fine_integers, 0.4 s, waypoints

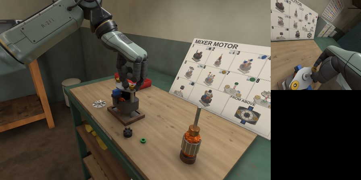R 647 82 156, 0 0 -100, 77 -64 0, 8, tips 19 37 149, 21 75 151, 8 53 89, -13 48 80. Camera 524 -346 350, 27 86 -43, 96 -29 2
64692,8164,15639,28462,13282,-3,803,1917,3661,14873,2074,7470,15072,807,5277,8921,-1324,4821,7958

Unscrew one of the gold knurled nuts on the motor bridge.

64739,8140,15639,27919,14384,4,0,2027,4531,14707,2247,6313,14829,804,5281,8731,-1324,4820,7758
